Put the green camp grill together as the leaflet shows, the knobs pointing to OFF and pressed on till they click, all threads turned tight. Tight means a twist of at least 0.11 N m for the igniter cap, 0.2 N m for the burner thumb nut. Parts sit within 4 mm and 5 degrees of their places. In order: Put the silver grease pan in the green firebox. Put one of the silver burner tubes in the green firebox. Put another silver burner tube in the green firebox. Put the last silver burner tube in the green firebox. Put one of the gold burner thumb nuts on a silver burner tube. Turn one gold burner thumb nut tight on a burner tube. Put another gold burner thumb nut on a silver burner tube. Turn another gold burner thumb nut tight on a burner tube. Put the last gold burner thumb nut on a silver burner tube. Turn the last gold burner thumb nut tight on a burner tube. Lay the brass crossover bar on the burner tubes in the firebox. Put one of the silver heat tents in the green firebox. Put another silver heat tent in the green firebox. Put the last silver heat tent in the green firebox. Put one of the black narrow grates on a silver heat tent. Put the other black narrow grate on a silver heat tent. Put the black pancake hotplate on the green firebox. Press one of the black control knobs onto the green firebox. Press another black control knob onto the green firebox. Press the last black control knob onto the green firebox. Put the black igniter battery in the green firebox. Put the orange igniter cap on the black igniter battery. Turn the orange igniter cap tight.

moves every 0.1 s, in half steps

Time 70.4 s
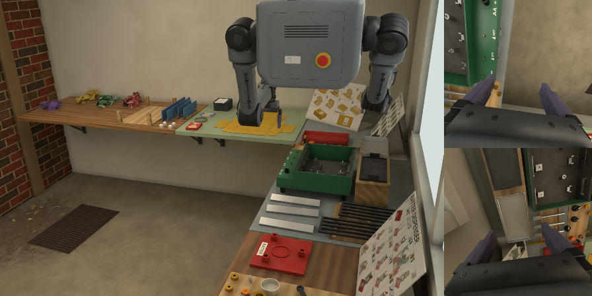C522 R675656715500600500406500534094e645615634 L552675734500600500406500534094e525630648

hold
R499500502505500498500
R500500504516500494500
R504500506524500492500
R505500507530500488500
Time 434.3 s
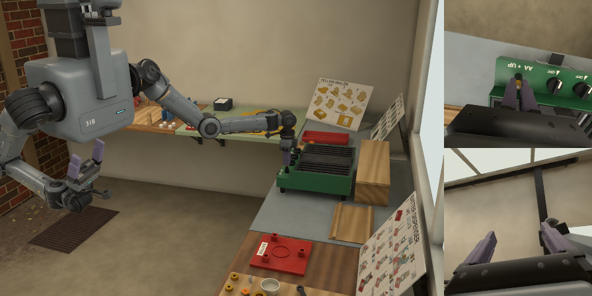C522 R400610524538411476540493591094e302641580 L568703682500600499535501594012e480644660

L500510500
L500510500
L500512500
L499510502
L499510502
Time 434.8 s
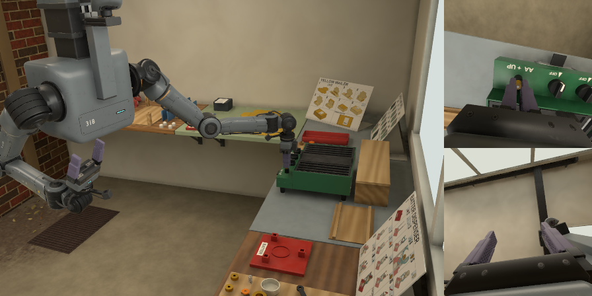C522 R400610524538411476540493591094e302641580 L568706682500600499535501594012e480644661

L500510500
L500510500
L500510500
L500510500
L500508500
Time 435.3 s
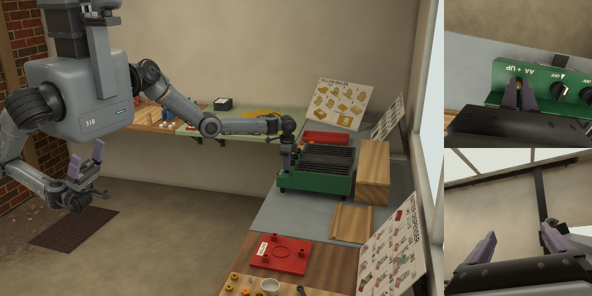C522 R400610524538411476540493591094e302641580 L568709682500600499535501594012e480643661

hold
hold
L500500500
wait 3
L500500500500500500512
hold
hold
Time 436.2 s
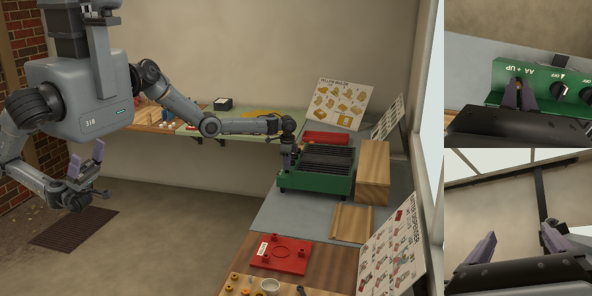C522 R400610524538411476540493591094e302641580 L568709682500600499535501594019e481643661

hold
hold
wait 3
L500486500
L500468500
L500452500
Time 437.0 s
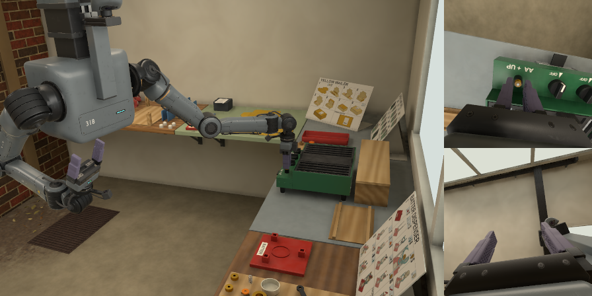C522 R400610524538411476540493591094e302641580 L568706682500600499535501594024e480644661

L500444500
L500452500
L500464500
L498482499
hold
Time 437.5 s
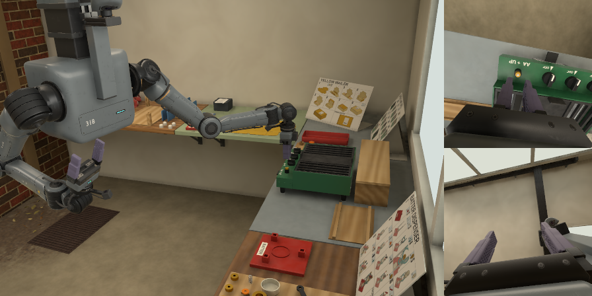C522 R400610524538411476540493591094e302641580 L568694682500600499535501594024e480644660

hold
hold
hold
B503502502
B509506505
B515511509
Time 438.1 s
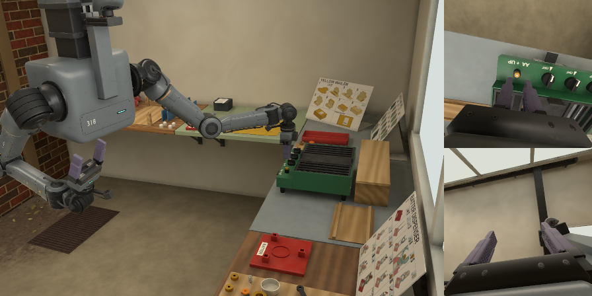C522 R402611524538411476539493592094e304641580 L568695683500600499534501594024e482644660

B521515512
B527518515
B532522519
B537526522
B541530524
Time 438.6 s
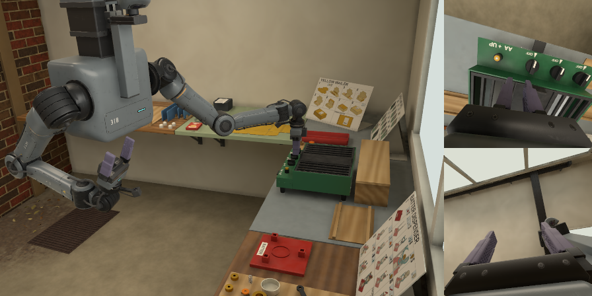C522 R426610526540411479533493594094e325641575 L582695696500600499528501596024e497644667

B545533526
B548535528
L502498501 B551537530
B553538532
B555540533
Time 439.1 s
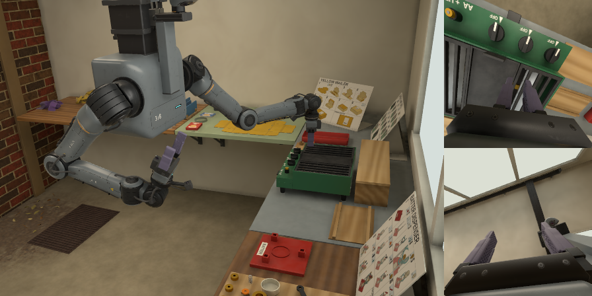C522 R468610534542411484523493597094e361641571 L604695720500600499517501599024e522644682

B556541533
B556541533
B556541534
B556540533
B554539532
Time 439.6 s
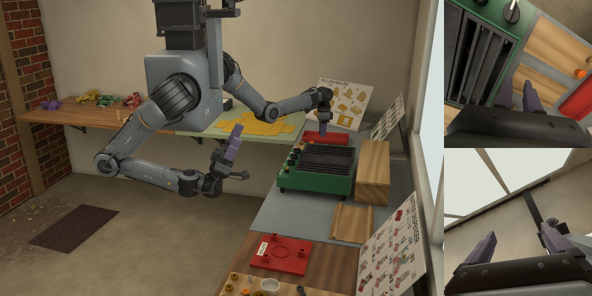C522 R514610548543411489510493599094e404641572 L625694751500600499504501600024e549644702

B552538530
B549536529
B545533527
B542530525
B538526522
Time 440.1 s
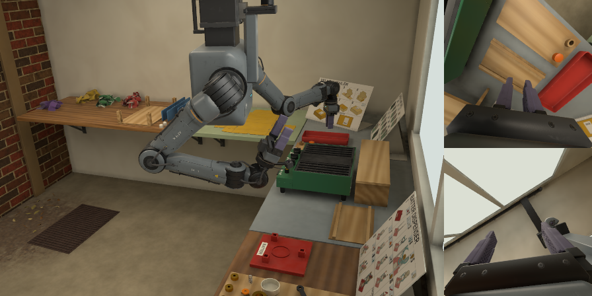C522 R552610565544411494499493600094e440641576 L640694779500600499493501600024e570644722

B532523519
B527519516
B522516513
B516511510
B510507506
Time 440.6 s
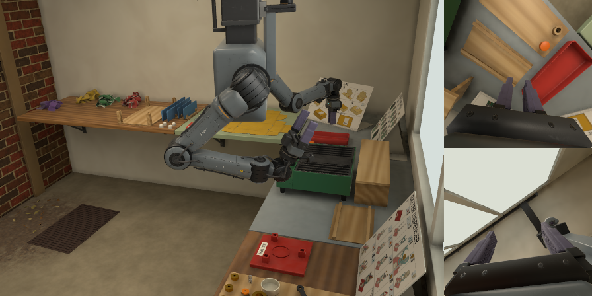C522 R572610576544410496493492599094e458641580 L647694794500600499487501599024e580644734

hold
hold
hold
hold
hold
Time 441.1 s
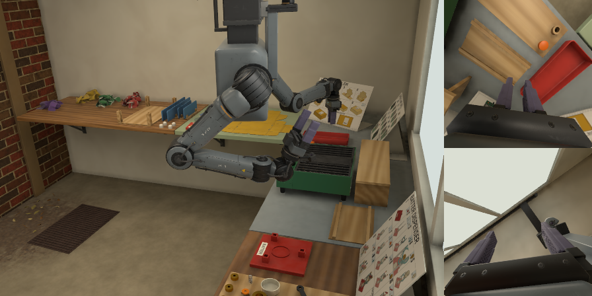C522 R572610577545411497493493599094e459641581 L647694795500600499487501599024e580644734

hold
hold
L488514507500496500526
L472530517500490500500
L455546525500484500500
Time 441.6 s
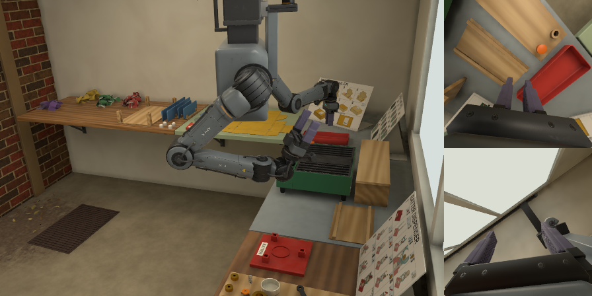C522 R572610577545411497493493599094e460641581 L642699798500600499482501598024e578645735

L445554531502480501500
L441560534502480501500
L441562536500478500500
L441560536500478500500
L447554532502482501500
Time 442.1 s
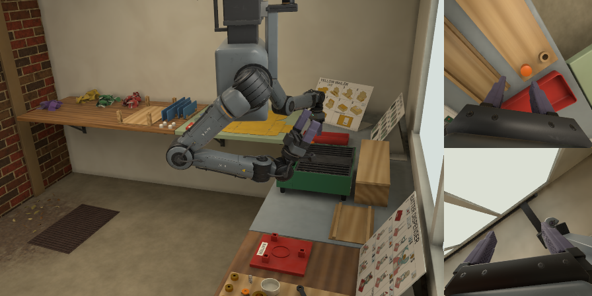C522 R572610577545411497493493599094e460641581 L626716807500600499462501593050e570648737

L465544521502488501500
L484534510502494501500
L496520505
L499510502
hold
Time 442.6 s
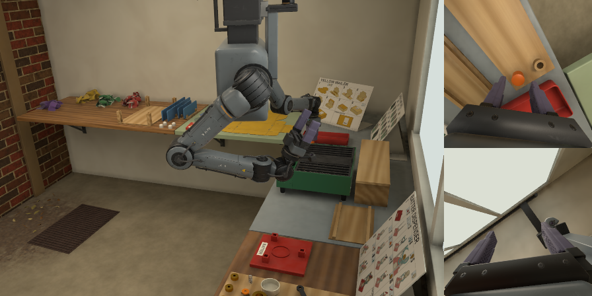C522 R572611577545411497493493599094e460641581 L623722809499600500458500591050e569647740

hold
hold
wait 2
L501518498
L501536498499498497500
L500538500
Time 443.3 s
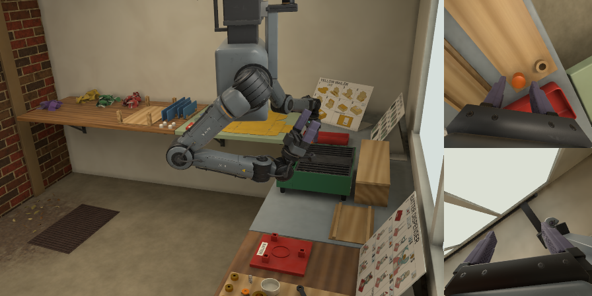C522 R572610577545411497493493599094e460641581 L623726809500600500458500591050e569646740

L499534502
L502520501
L502506501
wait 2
L500500500500500500472
hold
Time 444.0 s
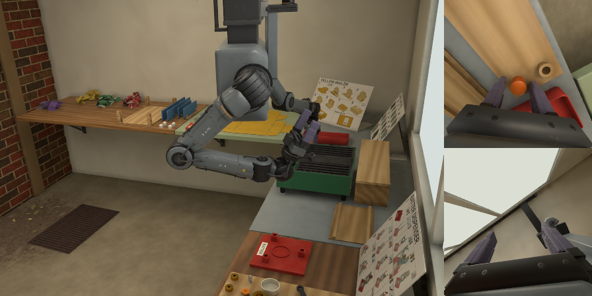C522 R572610577545411497493493599094e460641581 L623731809501600500458500591050e571644742

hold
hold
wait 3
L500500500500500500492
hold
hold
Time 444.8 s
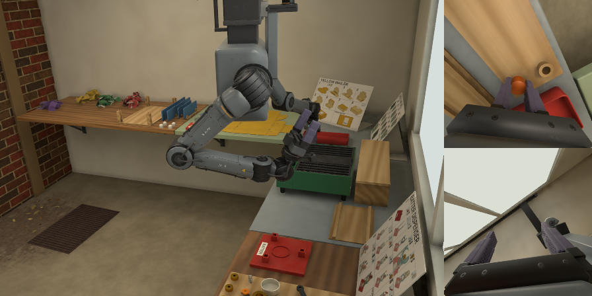C522 R572610577545411497493493599094e460641581 L623731809501600500458500591029e571644742

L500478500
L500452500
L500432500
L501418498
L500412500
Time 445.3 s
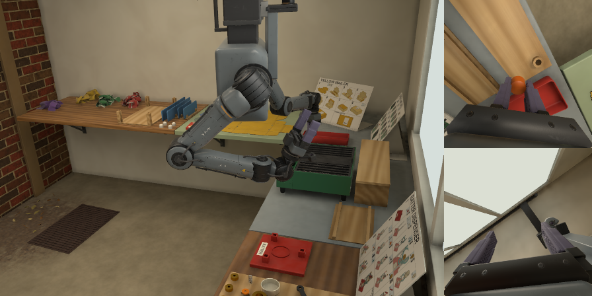C522 R572610577545411497493493599094e460641581 L623714809501600500458500591030e568649738

L500416500
L500432500
L500452500
L500476500
L500492500
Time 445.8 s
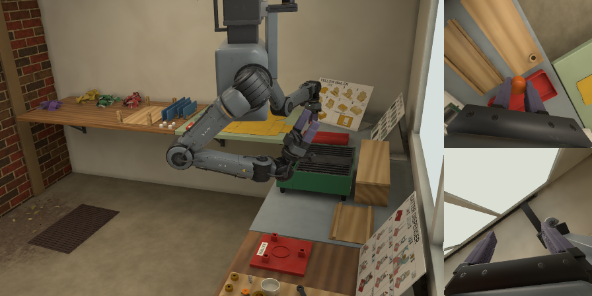C522 R572611577545411497493493599094e460641581 L623700809501600500458500591029e568649737

hold
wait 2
B496498498
B490495495
B484491491
B477487487
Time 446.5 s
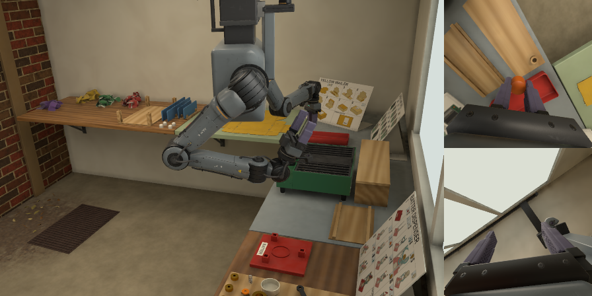C522 R568610574544411496494493600094e455641580 L621700806501600500459500591029e566649735

B471484484
B465481481
L498502499 B460478478
B455475475
B450473473
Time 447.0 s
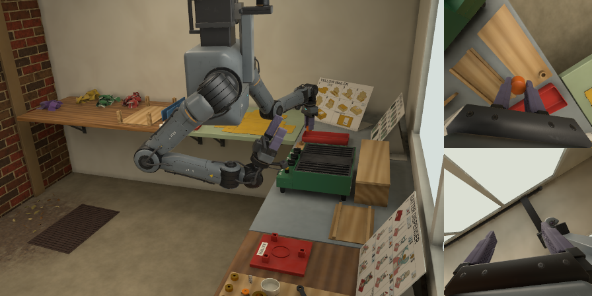C522 R541610562544411492502493600094e429641577 L613700789501600500466500594029e552649722

B446472471
B443471469
B441469468
B440468467
B439468466
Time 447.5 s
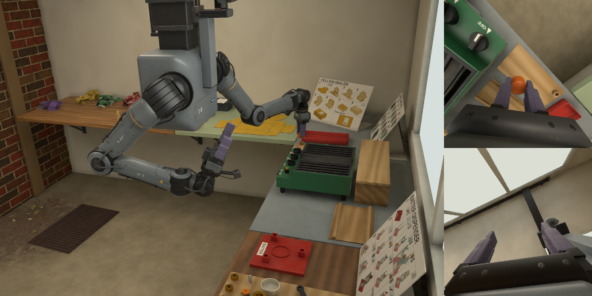C522 R498610548543411487514493599094e389641576 L597701765500600500478500598029e529649706

B438468466
B439468467
B440468467
B442469468
B445471470
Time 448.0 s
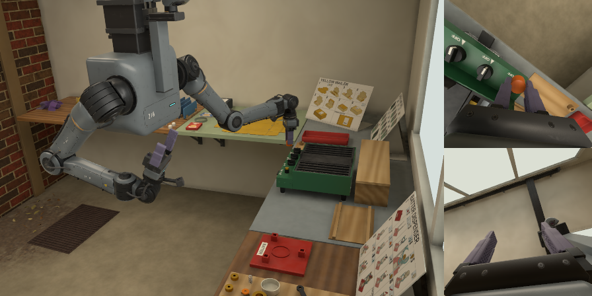C522 R451610539541411482527493596094e346641581 L577701741500600500491500600029e502649691

B449473472
B453475474
B457477476
B462480479
B468483483
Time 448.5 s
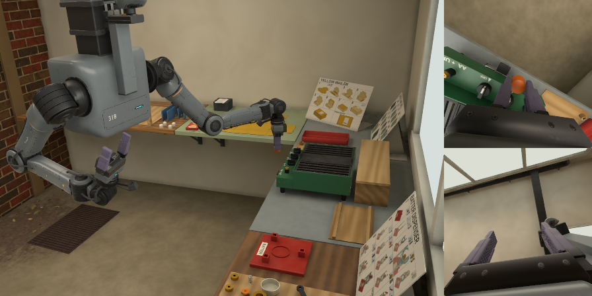C522 R415611536539411478536493593094e315641588 L560701724500600500500500600029e480649683

B475486486
B481489489
B487492493
B493496496
hold
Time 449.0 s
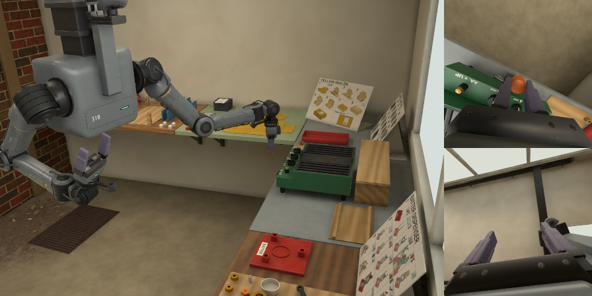C522 R401611536538411476539493592094e303641591 L553701719500600500504500600029e472649680

hold
hold
hold
hold
hold
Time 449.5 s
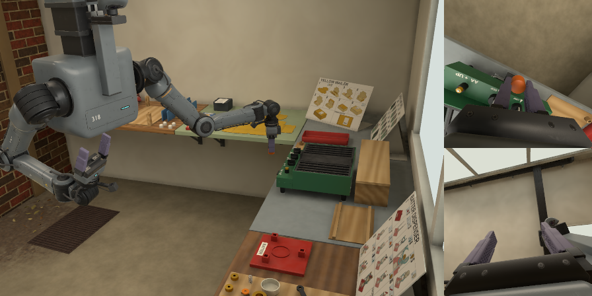C522 R402610536538411476539493592094e303641591 L554701719500600500504500600029e472649680

L508500479500504500500
L516498457500510500500
L525498434500516500500
L529496421500520500500
L532496411500522500500
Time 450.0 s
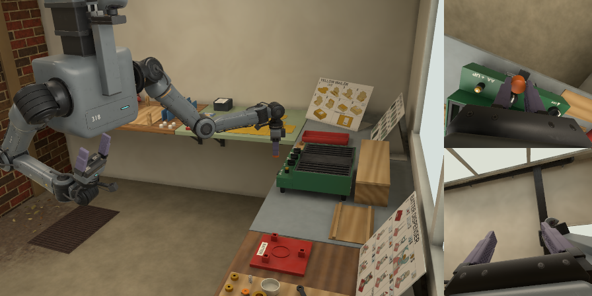C522 R401611536538411476539493592094e303641591 L559700705500600500515500599029e474650675

L533496409500522500500
L534498412500522500500
L532498420500520500500
L521506443500514500500
L510514469500508500500
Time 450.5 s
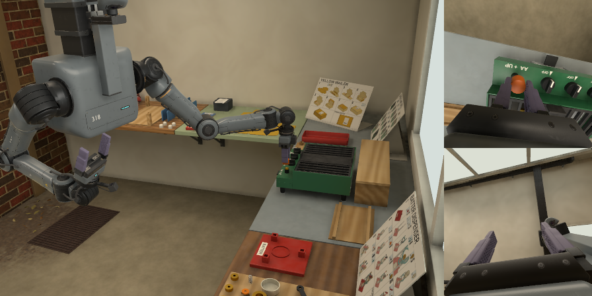C522 R402610536538411476539493592094e303641591 L567700683500600500533500594029e478648667

L503514488
L502508496
L502504501
hold
hold
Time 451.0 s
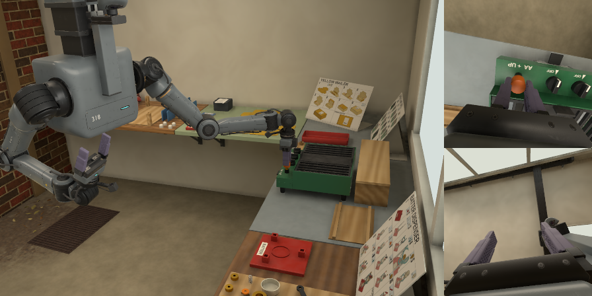C522 R401610536538411476539493592094e303641591 L568702682500600500535500594029e478648667

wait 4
L500502500
L500508500499500502500
L500510500
L502510501
L500512500
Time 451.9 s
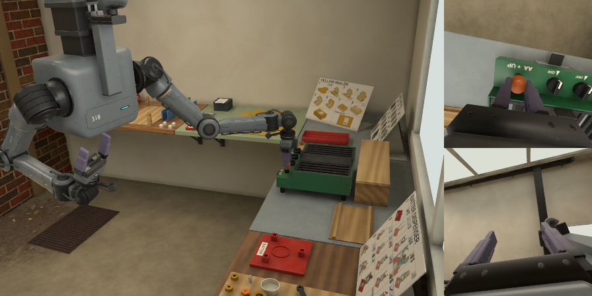C522 R402610536538411476539493592094e303641591 L568704682499600500535500594029e479647667

L500512500
L500510500
L500510500
L498514499
L500512500
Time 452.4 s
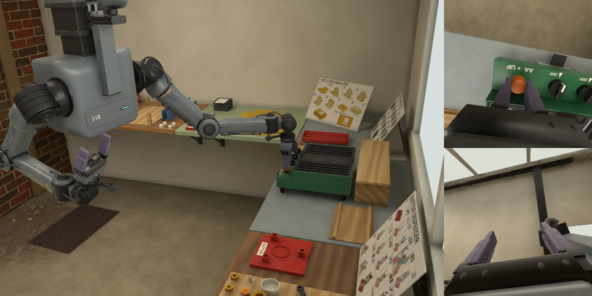C522 R402611536538411476539493592094e303641591 L568707682499600500535500594029e479647667

L500512500
L500500500
hold
hold
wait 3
L500500500500542500500
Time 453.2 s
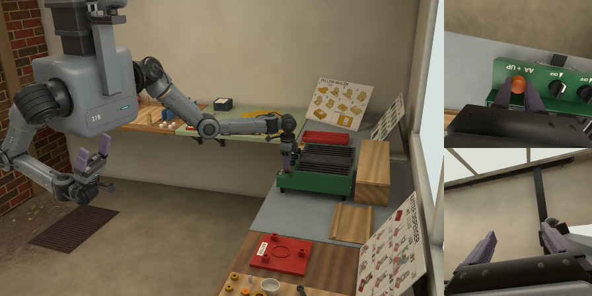C522 R401610536538411476539493592094e303641591 L568707682500600500539500592029e479647667

L500500500500584500500
L500500500500598500500
L500500500500600500500
L500500500500598500500
L500500500500598500500
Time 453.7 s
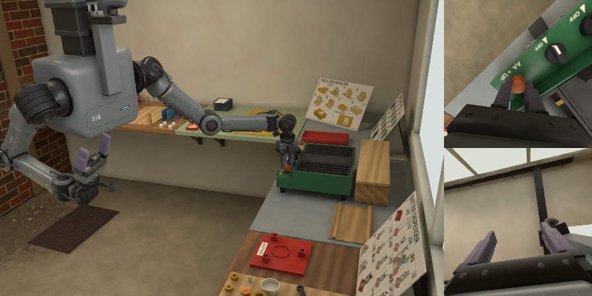C522 R402611536538411476539493592094e303641591 L568707682500600500597500523029e481644671

L500500500500598500500
L500500500499598502500
L498500499499600502500
L498500499498598499500
L498500499500598500500
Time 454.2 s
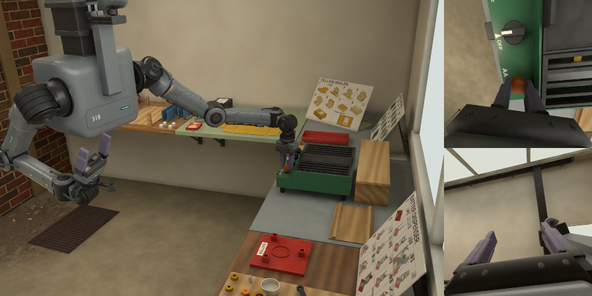C522 R402611536538411476539493592094e303641591 L568708682500600500574500433029e486637678

L498498499500598500500e517472515
L498498499499598502500
L498498499499592502510
L498498499500556500508
L498498499500518500500
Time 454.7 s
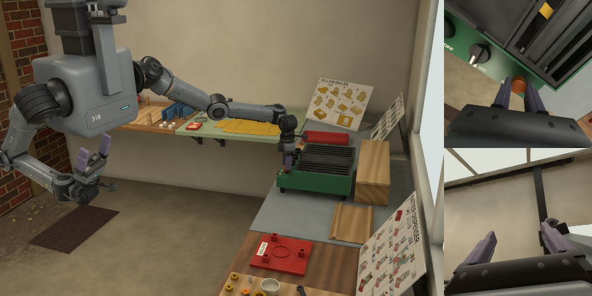C522 R402610536538411476539493592094e303641591 L568708682500600500511500401032e490630681

hold
hold
hold
hold
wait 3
L500500500500452500500e492516494
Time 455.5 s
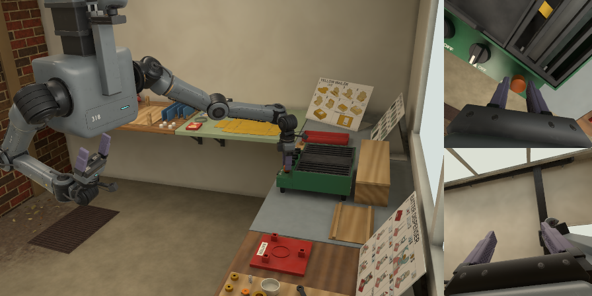C522 R401611536538411476539493592094e303641591 L568707682500600500511500401037e490630681

L500500500500402500500
L498502499500386500500
L500500500500386500500e480536477
L501500503502384501500
L499502502502384501500
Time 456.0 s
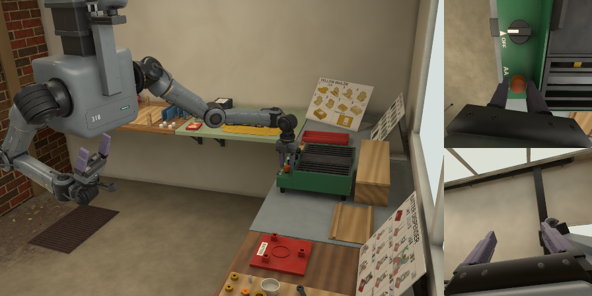C522 R401611536538411476539493592094e303641592 L568707682500600500591500459037e485639676

L500500500502386501500
L500500500500386500500
L501500498500386500500
L500500500502386501500
L500500500502386501500
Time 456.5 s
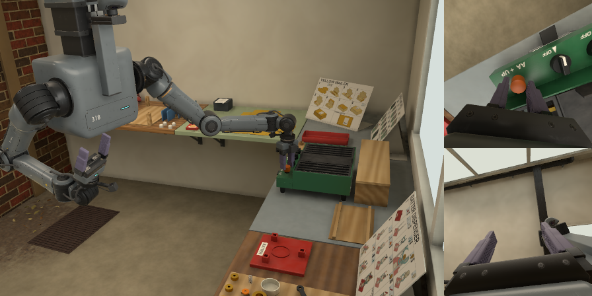C522 R401610536538411476539493592094e303641592 L568707682499600499577501564037e480645670

L500500500502384501500
L500500500502384501500
L500500500502386501500
L500500500503386499500
L500500500503386499500
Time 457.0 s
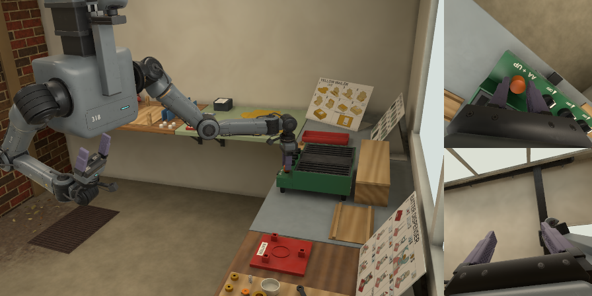C522 R402611536538411476539493592094e303641592 L568707682499600500476500597037e479648666

L500500500500386500500
L502500501500384500500
L502500501502384501500
L500500500502386501500
L500498500500386500500
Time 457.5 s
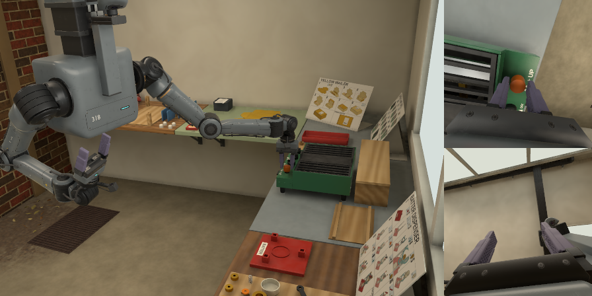C522 R401610536538411476539493592094e303641592 L568707682500600500402500522037e482645662

L500500500500386500500
L500500500502384501500
L500500500502386501500
L500500500502386501500
L500500500502394501485
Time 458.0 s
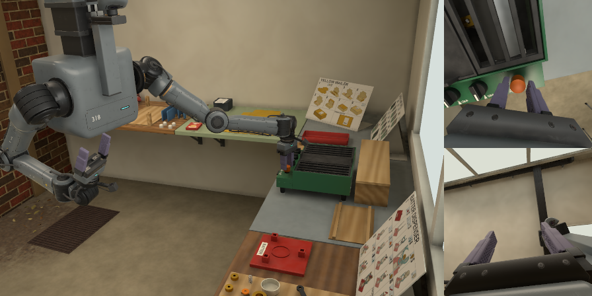C522 R401611536538411476539493592094e303641591 L568708682500600500437500422037e490636658

L500498500500436500500
L500500500500478500500
hold
L500500500
hold
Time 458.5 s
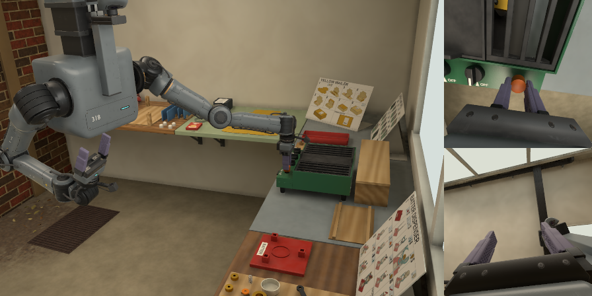C522 R402611536538411476539493592094e303641591 L568708682500600500463500407029e492633657

hold
L500498500500500500492
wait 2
L500498500499550502500
L500498500500600500500
L500498500498616499500
L500498500499616502500
